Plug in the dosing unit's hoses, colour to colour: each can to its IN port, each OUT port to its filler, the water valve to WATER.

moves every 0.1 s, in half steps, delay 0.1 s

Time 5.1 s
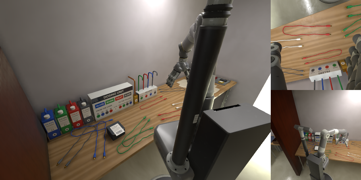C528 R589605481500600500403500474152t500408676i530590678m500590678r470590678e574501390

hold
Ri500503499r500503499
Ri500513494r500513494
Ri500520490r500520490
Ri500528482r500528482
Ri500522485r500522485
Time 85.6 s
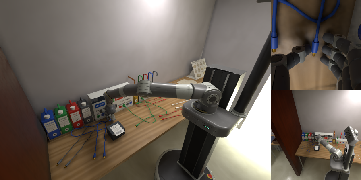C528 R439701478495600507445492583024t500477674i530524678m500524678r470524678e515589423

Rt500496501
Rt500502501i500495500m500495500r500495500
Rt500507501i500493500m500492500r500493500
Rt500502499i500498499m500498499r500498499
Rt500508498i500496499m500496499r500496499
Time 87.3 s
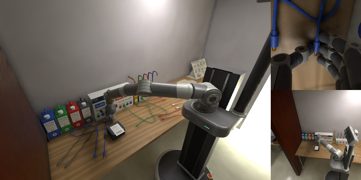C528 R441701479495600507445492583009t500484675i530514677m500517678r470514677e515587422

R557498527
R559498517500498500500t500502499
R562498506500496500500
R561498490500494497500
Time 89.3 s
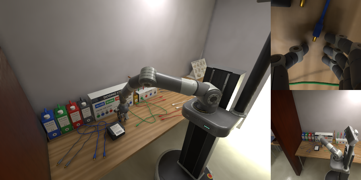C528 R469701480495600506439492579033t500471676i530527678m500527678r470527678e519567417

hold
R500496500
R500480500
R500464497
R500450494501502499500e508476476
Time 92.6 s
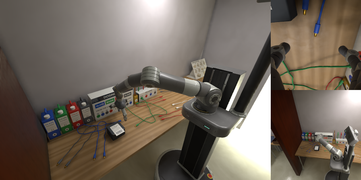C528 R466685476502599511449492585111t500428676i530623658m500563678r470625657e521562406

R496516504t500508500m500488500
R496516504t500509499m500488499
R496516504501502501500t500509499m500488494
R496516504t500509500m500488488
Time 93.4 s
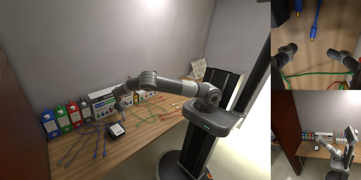C528 R464692478503599512449491586065t500445676i530623658m500534662r470625657e518569408

Rt500512487m500497500
R500500500t500512483
Rt500511488
Rt500504499m500497499r500499500
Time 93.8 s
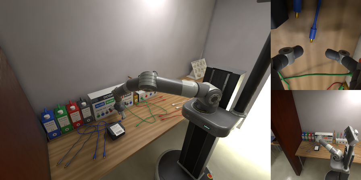C528 R463693478503599512449491586044t500462662i530623659m500530660r470625657e518570409

Rt500496504m500499500r500500499
Rt500499499m500501500r500501499
Rt500501497m500501500
Rt500504496m500501500
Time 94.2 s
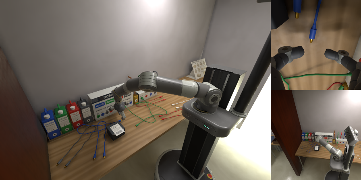C528 R463693478503599512449491586042t500464659i530623659m500529660r470625656e518570409

hold
Rt500503499
Ri500502498
Rt500502500
hold
R500500500500502500500
R496504498500510500500
R493508495497516500500i500503497
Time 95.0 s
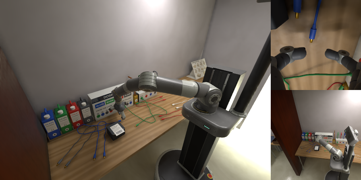C528 R463693478503599512450491586038t500468658i530623659m500529660r470625656e518570409

R492508494496520498500i500502498
R492508497496522498500i500503497
R492510497497524500500i500502498
R490508495497524500500i500503497
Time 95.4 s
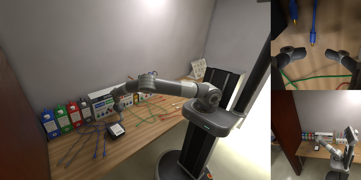C528 R462695477506599509463493593038t500468658i530621660m500529660r470625656e517575410

R490508495496522498500
R490510495496522498500i500506494
R490510495497522500500i500505495e496524504
R489510494496522501500i500503497e497524503
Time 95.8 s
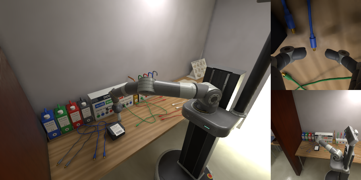C528 R460697476508600506480496598038t500468658i530621661m500529660r470625656e516579411

Ri500503497e497520500
R488506492501508499500t500501500i500503497
Ri500503497
Rt500501500i500503497
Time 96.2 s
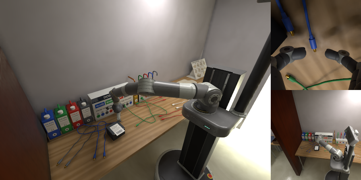C528 R460697476507600502487499599039t500467658i530620661m500529660r470625656e516581412

R493506493i500503497
R493506493503506497500t500504500i500506495m500496500
R492510491503512497500t500505500m500495500
R489514491501520499500
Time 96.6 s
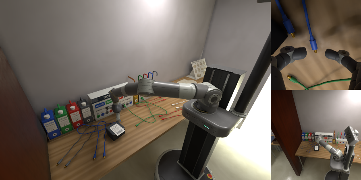C528 R459697475507600502490499599037t500469658i530618663m500529660r470625656e515582412

R482518489500526497500t500504500m500495500
R477520489500530497500t500504500m500495500
R477522486502530496500m500495500
R477526483503530494500t500503500m500495500
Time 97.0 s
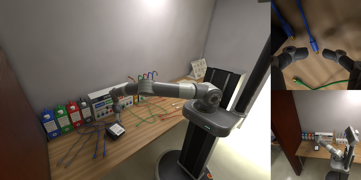C528 R459698475506600497503503600027t500473658i530624657m500523660r470625656e515583415

R478538482505524493500t500504500m500495500
R482550484507518493500t500504500m500495500
R485548484t500505499m500495500
Rt500506499m500495500
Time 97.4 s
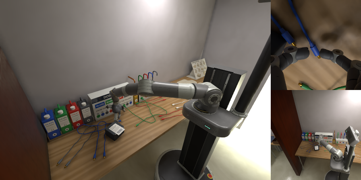C528 R457701475503600492514508599019t500474659i530624657m500517660r470625656e515586419

R487534479m500495500
Rt500507499m500495500
R487532479518510484500m500495500
R488532481t500507498m500495500
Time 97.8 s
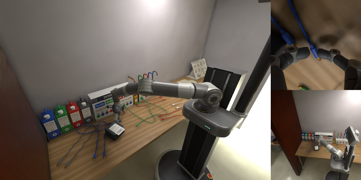C528 R457702475501599489514511598013t500475659i530624657m500511660r470625656e515586420

Rt500507498
Rt500507498
Rt500508498
hold
Rt500508498
Rt500508498
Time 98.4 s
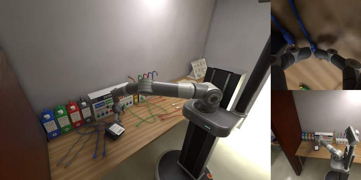C528 R456701474501599489514511598004t500479659i530624657m500507660r470625656e515585420

Rt500504498m500498499r500499501
Rt500508495i500498502m500492495r500495505
Rt500512493i500494505m500485491r500493506
Rt500515491i500490508m500483488r500493506
Rt500513494i500491507m500488493r500492506
Rt500509497i500492506m500495497r500492506
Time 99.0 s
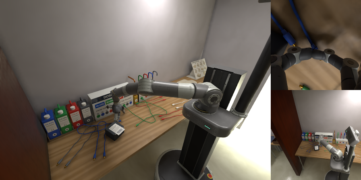C528 R456701474501599489514511598000t500482657i530621660m500500656r470620661e515585420

Rt500505499i500492505m500501500r500492506
Rt500502500i500492505m500505502r500492505
Ri500492505r500492505
Rt500503499i500494504m500502501r500496502
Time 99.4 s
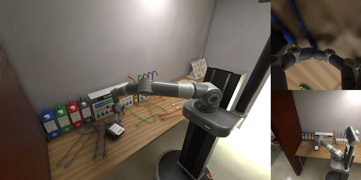C528 R456701474501599489514511598000t500482658i530610668m500501657r470611668e515585420

Rt500508496i500497502m500494496r500498501
Rt500511495i500499500m500490494
Rt500505497i500502498m500499497r500504497
R489534485t500493502i500506496m500517503r500513491
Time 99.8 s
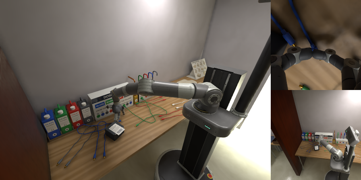C528 R456701474501599489514510598000t500482657i530607670m500501656r470606671e515585420

Rt500486502i500511493m500528504r500516489
Rt500485503i500516488m500526504r500513490
Rt500487502r500509493
Rt500490501
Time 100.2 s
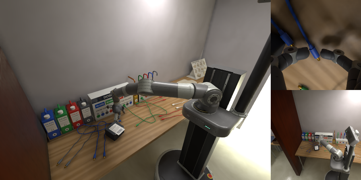C528 R457702476502599490515510598028t500472659i530618663m500524660r470620661e515586421

Rm500502500
Rt500496500
Rt500498499m500499500
R490518474t500500498
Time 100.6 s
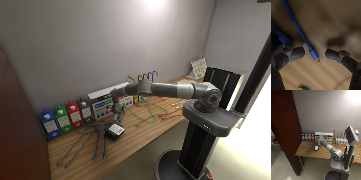C528 R456703476503599490517509598043t500464659i530625657m500530660r470625657e515587421

R490504474t500501498
R491488475t500501499
R494472478t500501500
R497458484
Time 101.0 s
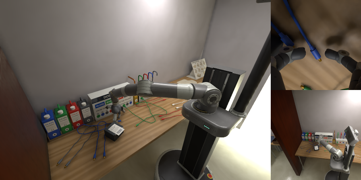C528 R456702474505600492518507598039t500467657i530625657m500529660r470625657e515587419

R496458490t500499500
R499468499
R501484501t500500501
Rt500501501
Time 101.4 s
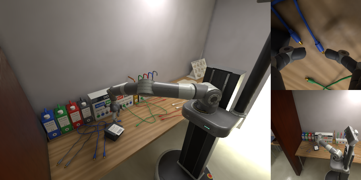C528 R455693472507600496518502598039t500467657i530625657m500529660r470625657e515582414

hold
Rt500501500
R500500500
R502498496503494500500
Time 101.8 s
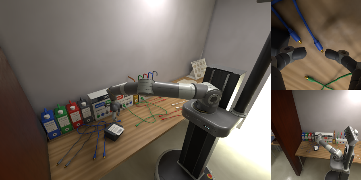C528 R455693473508600497519502598038t500468658i530625657m500529660r470625657e515582414

R503496492504486499500
R506496489506484497500
R508498490507484499500
R506498492507484499500
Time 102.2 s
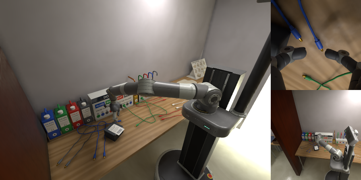C528 R456692472509600500511499599038t500468658i530625657m500529660r470625657e516581411

R506496492506482500500
R505496493506482500500
R503498494506482500500
R500500497503480500500
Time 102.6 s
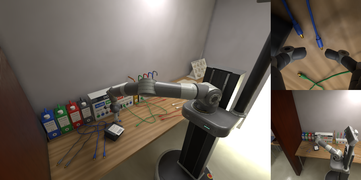C528 R457691470508599506497494600038t500468658i530625657m500529660r470625657e516578406

R501502501501478499500
R500502503501478499500
R499502501500478500500
R499502501501478501500
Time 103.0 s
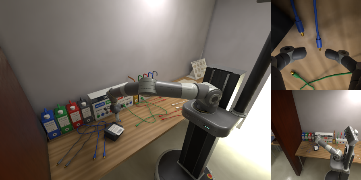C528 R457692470507599509480492598038t500468658i530625657m500529660r470625657e517577405

R500502500501478501500
R500502500500478500500e502496496
R500502503501478499500
R499502501503478500500
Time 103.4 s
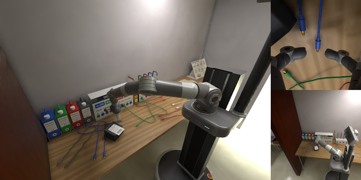C528 R457692470505599511464492593038t500468658i530625657m500529660r470625657e517575405

R499502501501478501500
R499500501501476501500
R499502501500478500500
R500502500500482500500
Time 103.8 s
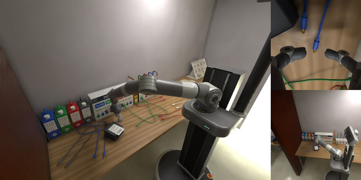C528 R457692471502599513447490584038t500468658i530625657m500529660r470625657e518573405

R500502500500484500500
R500500500500490500500
hold
hold
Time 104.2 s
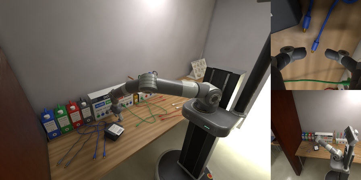C528 R457693471501599513438491578038t500468658i530625657m500529660r470625657e518572406

hold
R500520500t500505500m500495500
R499538501
R499546501t500505500m500495500
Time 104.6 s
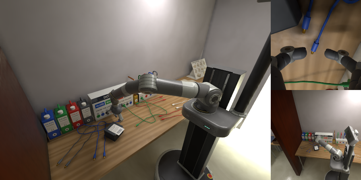C528 R457696471501599513438491578034t500470658i530625657m500527660r470625657e518573406

R497542500500502503500t500504500m500495500
R500536500m500495500
R500528500t500503500m500495500
R500516500500500500500t500503500m500495500
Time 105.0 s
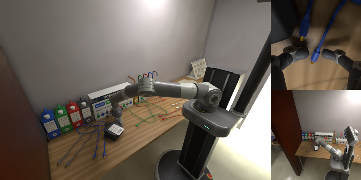C528 R456704471500599513438490578024t500474658i530625657m500521660r470625657e516579408

Rt500504500m500495500
R500500500t500504500m500495500
Rt500504500m500495500
Rt500504500m500500499
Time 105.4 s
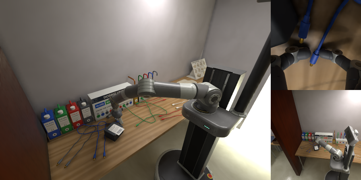C528 R456706471501599513438490578015t500478658i530625657m500516660r470625657e516580408

Rt500504500m500501500
Rt500505499m500502500
Rt500505499
Rt500505499
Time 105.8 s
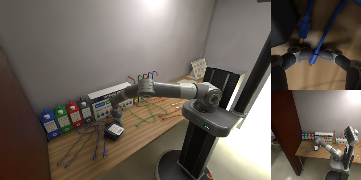C528 R456706471501599513438490578011t500482658i530625657m500516660r470625657e516580408

Rt500500499m500499500
Rt500503498i500497503m500492496r500498502
Rt500505496i500493506m500487493r500493506
Rt500504497i500493506m500490495r500492507
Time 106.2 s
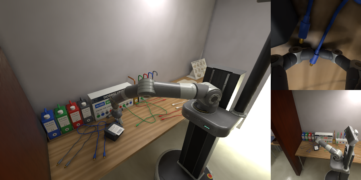C528 R456706471501599513438490578009t500484658i530625657m500516660r470625657e516580408

Rt500505497i500492506r500492507
Ri500492506m500491496r500492506
Rt500506497i500492506m500490495r500491506
Rt500507496i500492505m500488494r500493505
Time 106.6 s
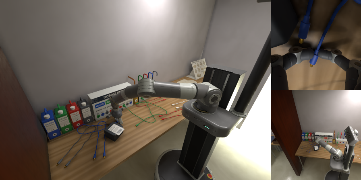C528 R456706471501599513438490578007t500484657i530614665m500514659r470614666e516580408

Rt500509495i500492505m500486492r500492505
Ri500492505m500485492r500492505
Rt500510495i500492505m500484491r500494503
Ri500492504m500483491r500495502
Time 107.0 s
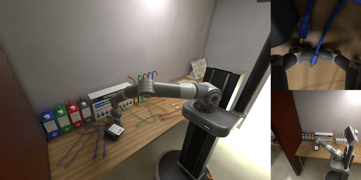C528 R456706471501599513438490578007t500484657i530606671m500514660r470606671e516580408

Rt500512493i500494503m500481489r500496502
Ri500495503m500480488r500495503
Rt500514492i500494503m500477486r500494503
Rt500516491m500475484r500496502
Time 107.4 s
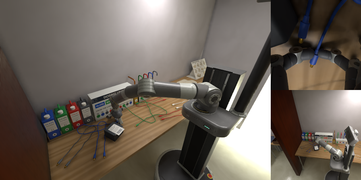C528 R456706471500599513439490578006t500485657i530602673m500514660r470599675e516580408

R503498500t500517490i500496502m500473482
R506480500t500517489i500495502r500499500
R508456500
R510436502i500497501m500472481r500499500
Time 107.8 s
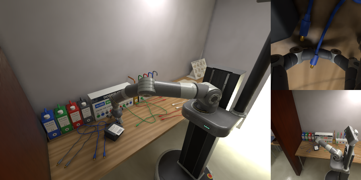C528 R457703471500599513438490578005t500486658i530597675m500514660r470595676e516578408

R512428505e514452485
R525430513
R540438523499498499500
R563452543499496499500
